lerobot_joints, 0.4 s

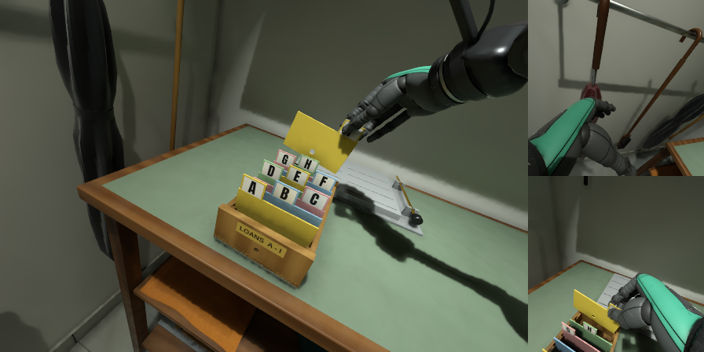R joints 128 93 -54 130 73 -97 85, 497 -376 194, 46 16 -87, 63 -76 19, 0, tips 15 40 125, 21 54 127, 4 54 124, -12 49 122, -28 50 110. L joints 119 112 -21 127 116 -88 89, 365 320 294, 51 -58 -63, -75 -67 1, 96, tips 15 12 123, 21 -106 124, 4 -106 125, -13 -107 122, -28 -104 102. Torso joints 40. Base. Head -33 9. Camera 281 -51 261, 68 -54 -50, -49 -84 24
{"right_j1.pos": 127.8, "right_j2.pos": 92.9, "right_j3.pos": -54.0, "right_j4.pos": 129.9, "right_j5.pos": 73.4, "right_j6.pos": -97.0, "right_j7.pos": 85.2, "right_grip.pos": 0, "right_thumb_x.pos": 15.3, "right_thumb_y.pos": 39.8, "right_thumb_z.pos": 124.9, "right_index_x.pos": 21.2, "right_index_y.pos": 53.9, "right_index_z.pos": 126.6, "right_middle_x.pos": 3.9, "right_middle_y.pos": 53.5, "right_middle_z.pos": 124.3, "right_ring_x.pos": -12.2, "right_ring_y.pos": 49.2, "right_ring_z.pos": 122.4, "right_little_x.pos": -28.0, "right_little_y.pos": 49.7, "right_little_z.pos": 109.6, "left_j1.pos": 118.6, "left_j2.pos": 111.9, "left_j3.pos": -21.0, "left_j4.pos": 127.3, "left_j5.pos": 116.3, "left_j6.pos": -88.3, "left_j7.pos": 89.2, "left_grip.pos": 100, "left_thumb_x.pos": 15.0, "left_thumb_y.pos": 12.0, "left_thumb_z.pos": 123.1, "left_index_x.pos": 21.1, "left_index_y.pos": -105.6, "left_index_z.pos": 124.2, "left_middle_x.pos": 4.0, "left_middle_y.pos": -106.2, "left_middle_z.pos": 125.3, "left_ring_x.pos": -12.6, "left_ring_y.pos": -106.9, "left_ring_z.pos": 121.5, "left_little_x.pos": -28.1, "left_little_y.pos": -104.4, "left_little_z.pos": 102.2, "t1.pos": 40.5, "forward.pos": 0.0, "left.pos": 0.0, "turn_left.pos": 0.0, "pan.pos": -32.9, "tilt.pos": 8.5}

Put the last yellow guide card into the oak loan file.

{"right_j1.pos": 131.0, "right_j2.pos": 98.8, "right_j3.pos": -63.0, "right_j4.pos": 131.9, "right_j5.pos": 74.8, "right_j6.pos": -90.4, "right_j7.pos": 85.4, "right_grip.pos": 0, "right_thumb_x.pos": 15.4, "right_thumb_y.pos": 49.0, "right_thumb_z.pos": 121.9, "right_index_x.pos": 20.6, "right_index_y.pos": 47.1, "right_index_z.pos": 124.3, "right_middle_x.pos": 3.9, "right_middle_y.pos": 53.9, "right_middle_z.pos": 125.0, "right_ring_x.pos": -11.8, "right_ring_y.pos": 47.1, "right_ring_z.pos": 121.5, "right_little_x.pos": -28.0, "right_little_y.pos": 50.6, "right_little_z.pos": 109.6, "left_j1.pos": 118.7, "left_j2.pos": 111.9, "left_j3.pos": -21.0, "left_j4.pos": 127.3, "left_j5.pos": 116.3, "left_j6.pos": -88.3, "left_j7.pos": 89.2, "left_grip.pos": 100, "left_thumb_x.pos": 15.0, "left_thumb_y.pos": 12.0, "left_thumb_z.pos": 123.1, "left_index_x.pos": 21.1, "left_index_y.pos": -105.6, "left_index_z.pos": 124.2, "left_middle_x.pos": 4.0, "left_middle_y.pos": -106.2, "left_middle_z.pos": 125.3, "left_ring_x.pos": -12.6, "left_ring_y.pos": -106.9, "left_ring_z.pos": 121.5, "left_little_x.pos": -28.1, "left_little_y.pos": -104.4, "left_little_z.pos": 102.2, "t1.pos": 40.4, "forward.pos": 0.0, "left.pos": 0.0, "turn_left.pos": 0.0, "pan.pos": -32.8, "tilt.pos": 8.5}
